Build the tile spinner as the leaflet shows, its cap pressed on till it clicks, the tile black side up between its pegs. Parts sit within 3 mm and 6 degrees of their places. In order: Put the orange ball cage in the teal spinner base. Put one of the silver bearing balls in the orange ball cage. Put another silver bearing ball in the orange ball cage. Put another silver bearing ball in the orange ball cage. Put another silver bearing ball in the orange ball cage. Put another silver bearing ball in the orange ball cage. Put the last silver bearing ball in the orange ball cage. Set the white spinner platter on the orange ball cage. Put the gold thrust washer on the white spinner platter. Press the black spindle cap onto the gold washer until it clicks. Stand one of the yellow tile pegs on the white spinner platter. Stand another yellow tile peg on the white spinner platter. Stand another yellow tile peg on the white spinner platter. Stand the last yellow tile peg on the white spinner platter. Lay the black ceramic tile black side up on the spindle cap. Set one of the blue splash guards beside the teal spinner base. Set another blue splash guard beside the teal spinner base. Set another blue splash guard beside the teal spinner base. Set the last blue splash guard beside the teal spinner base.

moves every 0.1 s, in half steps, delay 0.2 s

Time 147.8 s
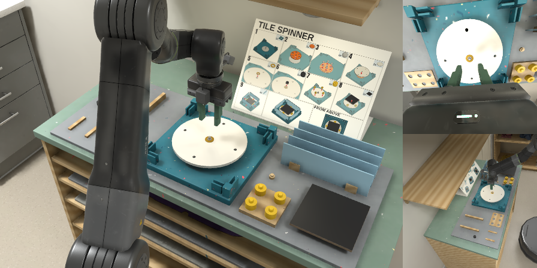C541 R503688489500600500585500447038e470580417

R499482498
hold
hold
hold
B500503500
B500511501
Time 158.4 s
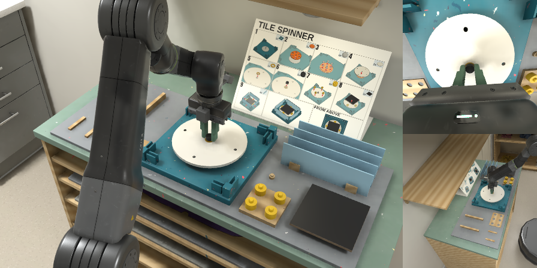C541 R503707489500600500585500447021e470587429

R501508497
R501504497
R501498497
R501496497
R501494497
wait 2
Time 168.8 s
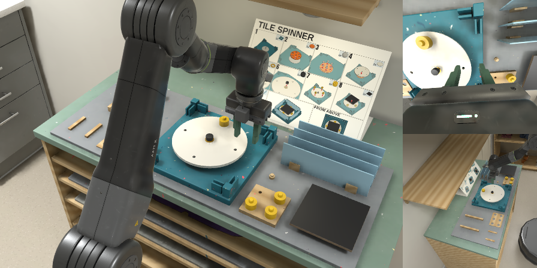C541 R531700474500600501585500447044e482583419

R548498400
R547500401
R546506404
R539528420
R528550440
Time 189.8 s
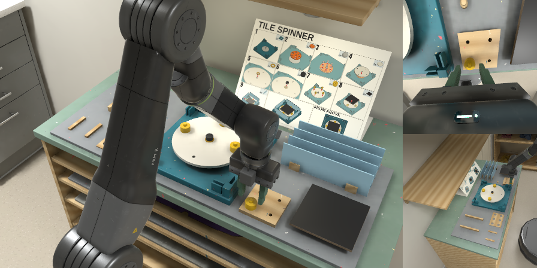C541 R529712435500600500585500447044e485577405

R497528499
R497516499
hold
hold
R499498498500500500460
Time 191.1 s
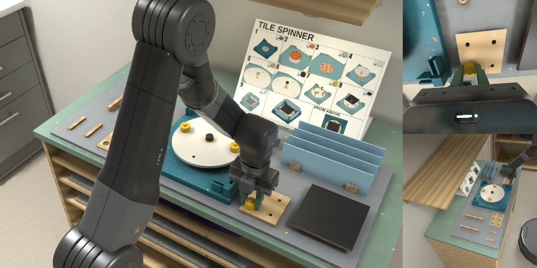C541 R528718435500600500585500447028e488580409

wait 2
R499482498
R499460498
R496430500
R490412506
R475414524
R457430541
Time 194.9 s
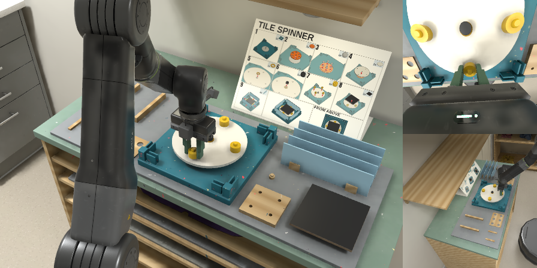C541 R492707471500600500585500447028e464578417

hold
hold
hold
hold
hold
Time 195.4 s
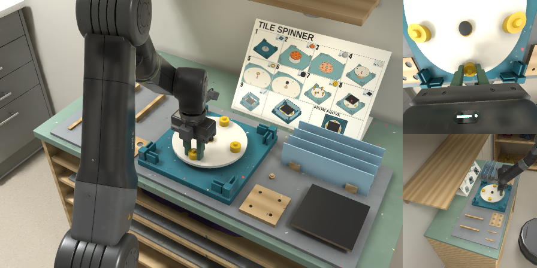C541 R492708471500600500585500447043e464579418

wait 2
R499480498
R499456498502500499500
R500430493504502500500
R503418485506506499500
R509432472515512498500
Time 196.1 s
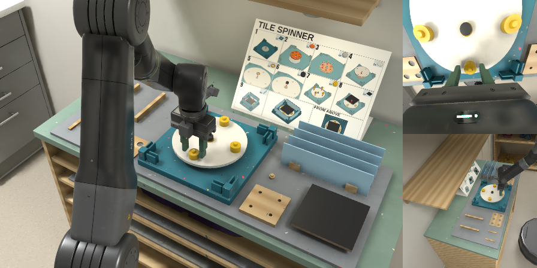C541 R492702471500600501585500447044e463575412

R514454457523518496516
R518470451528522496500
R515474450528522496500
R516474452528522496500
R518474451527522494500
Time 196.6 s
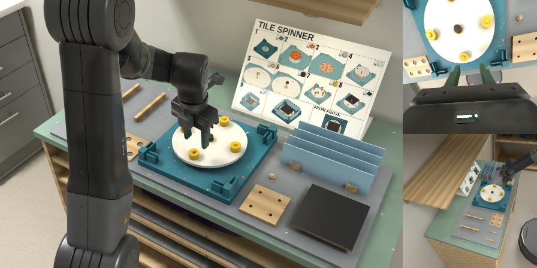C541 R495688462504598518576509436060e459566390

R518474451527522494500
R516474452528522496500
R512478461521518497500
R509484472514514496500
R505492485508508498500
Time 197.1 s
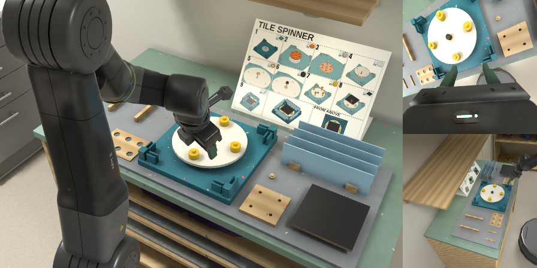C541 R499681449514590540563523426060e454563370

hold
hold
hold
hold
R500500500
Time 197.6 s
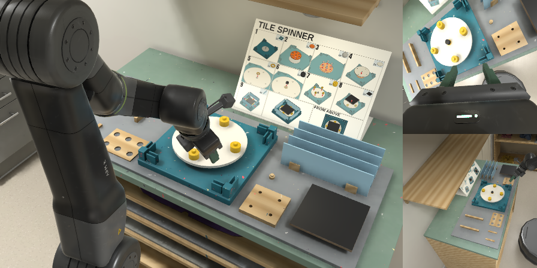C541 R500680446517588544560526424060e453563367

R501502502
hold
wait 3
R503500501
R512506500503506501500
R524512502507512500500
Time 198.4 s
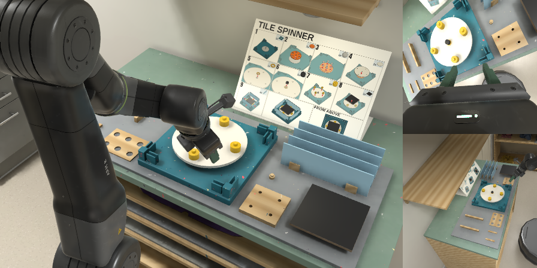C541 R501680447517588544560526424060e454563367

R536520502512518500500
R547524501514524501500
R559528498518530503500
R569532492523534503500
R576536484524538502500
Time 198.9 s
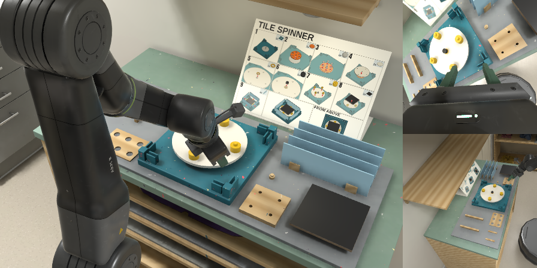C541 R509685447523584549547534419060e458564376

R578536475527540503500
R582534466532542503500
R579532457534544503500
R577528449537544504500
R570526441537542504500
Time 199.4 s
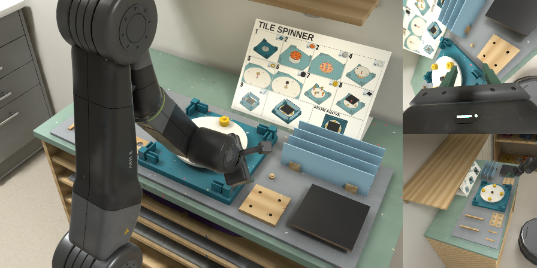C541 R530694442540572557516556419060e474569391

R562522436539542503500
R553516432539540503500
R544512433539536503500
R535508433536532502500
R526504437533530502500
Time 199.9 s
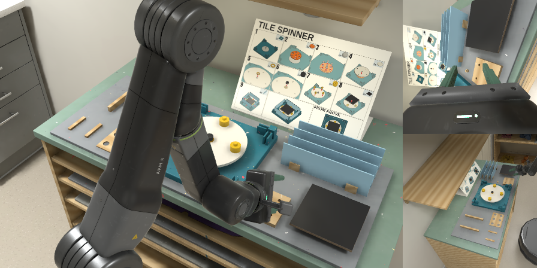C541 R546700425560553560486581443060e498580398

R520500442531526501500
R515498450526522501500
R510498457522516501500
R505498469516512500500
R502498480511508498500
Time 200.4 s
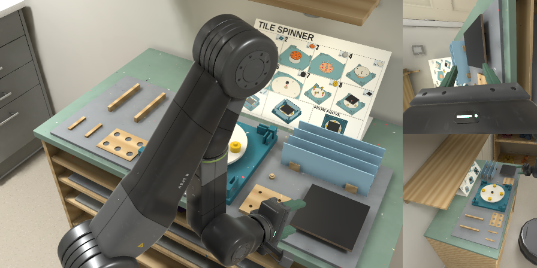C541 R553701410573538557473592472060e514589396

R499498491
R498498497502502499500
hold
hold
hold
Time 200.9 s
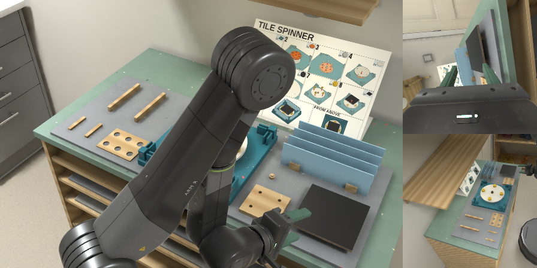C541 R554700406576534556473594480060e518592396

hold
hold
R497498499
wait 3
R503512505505500493500
R508524509512500484500
R514536513516500479500
R514538513518500476500
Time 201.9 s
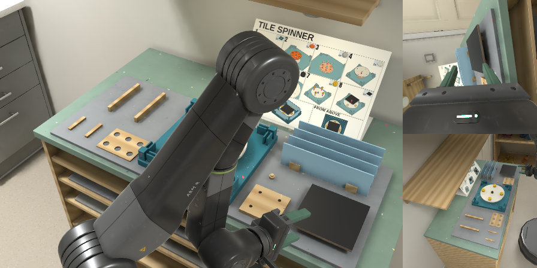C541 R554703407577528557478596484060e524600400

R510532510516500477500
R509524508512500481500
R513512511
R518502515502500496500
R525498520
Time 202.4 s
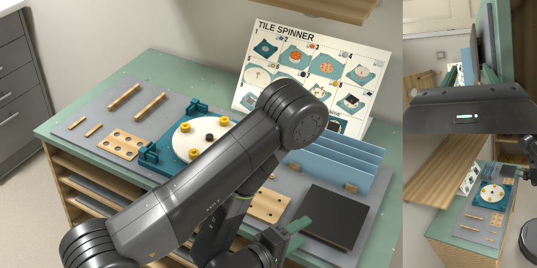C541 R558711410580508559494600495060e538624408

R529498522
R528498521
R521498516
R509498508
hold
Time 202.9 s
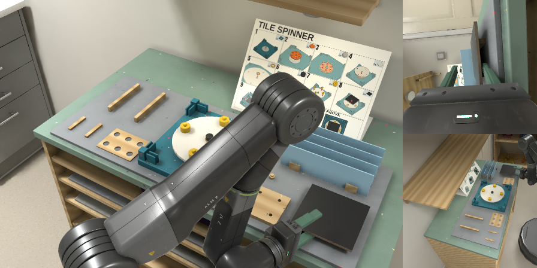C541 R566710416580507559494600496060e536620409

hold
R497498499500500500460
R497498499500500500460
R497498499500500500460
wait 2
R497498499500500500461
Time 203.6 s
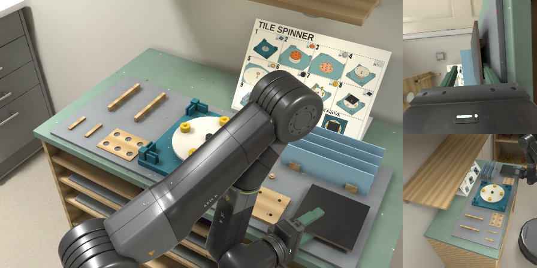C541 R566710416580508559494600495039e535619409

hold
R497498499
hold
hold
hold
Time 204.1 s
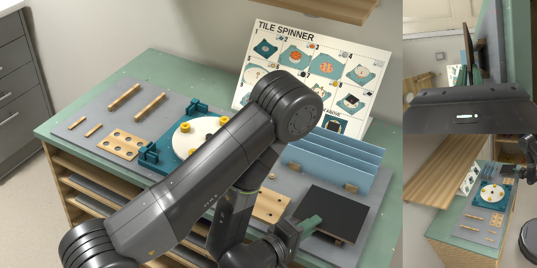C541 R566711416580508559494600495007e535619409

hold
hold
hold
R496496498
hold
hold
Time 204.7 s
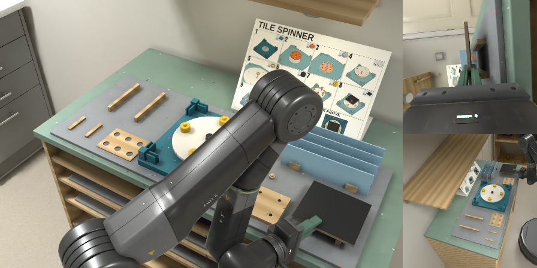C541 R566711416580509559493600495007e535619409

hold
R497474499
R496448500
R486420508
R473406518502500496500
R450426541
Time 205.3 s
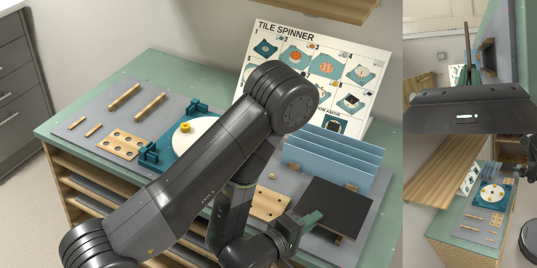C541 R565701416580509559493600495007e528608407

R427462561
R416486574502500496500
R414494575
R414498575
R414498575
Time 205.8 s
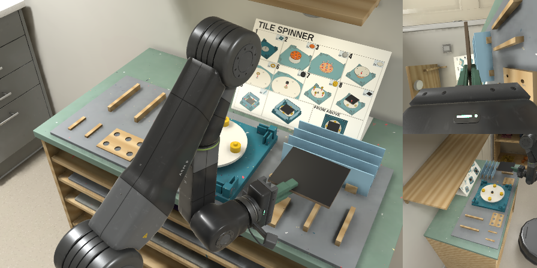C541 R547691432581507558495600496007e502599426

R413498574
R413496574
R413496574503498498500
R414496575
R416498574
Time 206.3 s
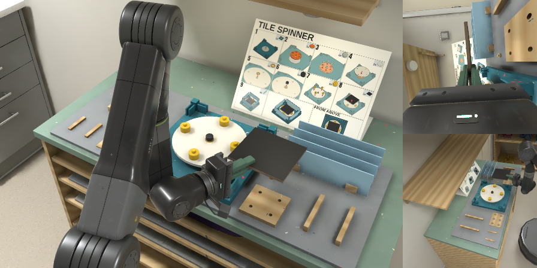C541 R524691452581506558495600496007e469597440

R416498574501500497500
R415496573
R417498572503498498500
R424506567503498498500
R435518559
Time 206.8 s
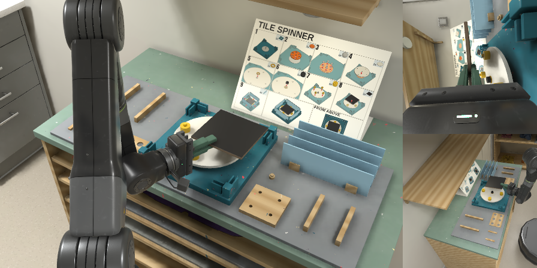C541 R502691472581505558496600497007e446594439

R460524535
R485526511
R500518500
hold
hold
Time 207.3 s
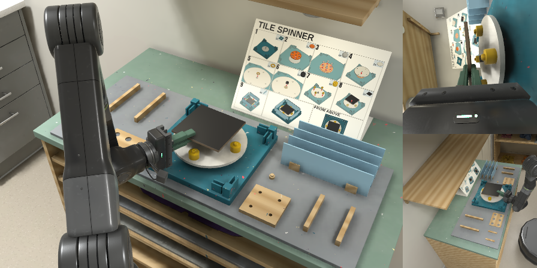C541 R492698481581505559496600497007e438601444

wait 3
R504498495
hold
R504496495
hold
hold
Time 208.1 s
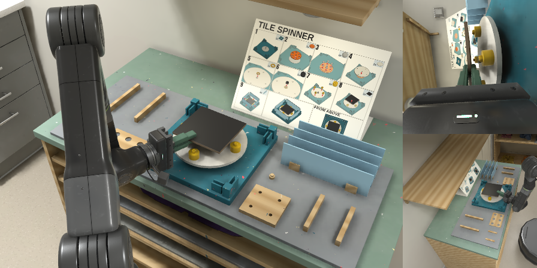C541 R493698481581505559496600497007e439601444

R498506497
R498514497
R498516497
R501512497
R501506497
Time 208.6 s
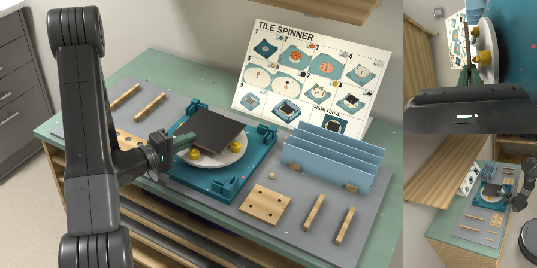C541 R492700480581505559496600497007e438604446

hold
hold
R501498497500500500522
hold
hold
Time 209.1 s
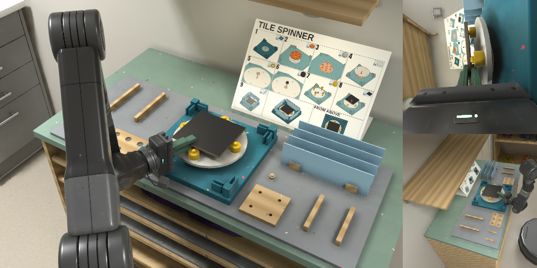C541 R492702480581505559496600497007e438605447

hold
R500498496
R491498489
R480498482
R470498476
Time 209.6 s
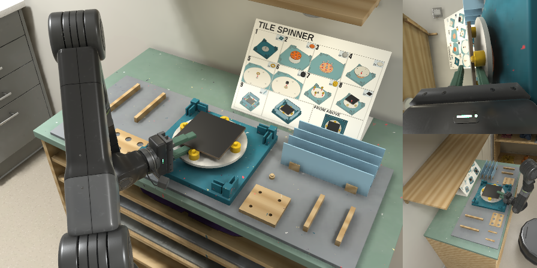C541 R492702480581505559496600497029e437605447

R465498472
R472498475
R480500482
R491500489
hold
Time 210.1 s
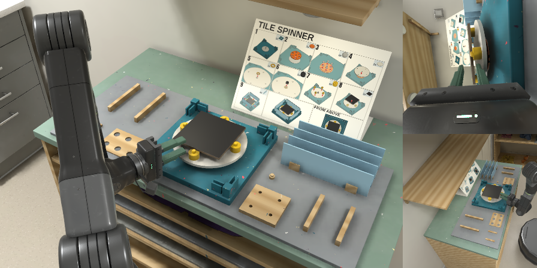C541 R485702474581505559496600497029e429605446

hold
hold
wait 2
R500500500
hold
hold
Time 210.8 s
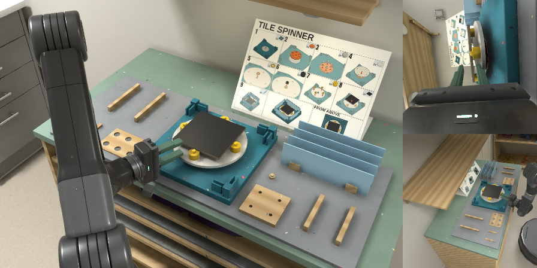C541 R484702474581505559496600497029e429605446

hold
R501478497
R502454496
R507426496501498502500
R516410495501496506500
R538412490502488515500
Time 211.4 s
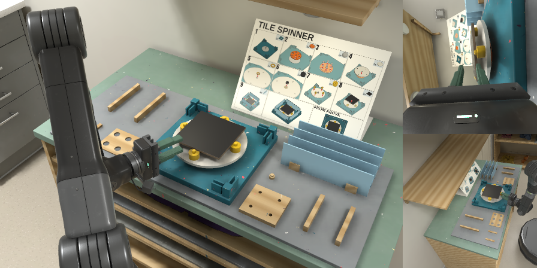C541 R484696474581505559496600497029e432596438

R559424486501480522493
R570430485502478527500
R572432484502478527500
R571432482503476529500
R568434481501476530500
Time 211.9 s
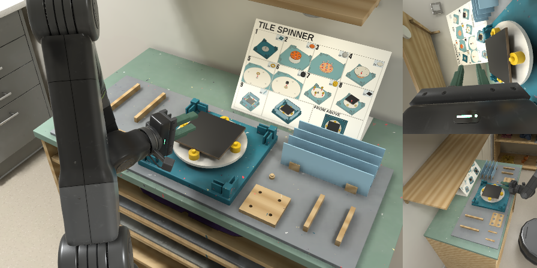C541 R497674472570517570479598497022e451571405

R564436483502478527500
R558442485500480523500
R544458488498486517500
R529472490500492512500
R512486497
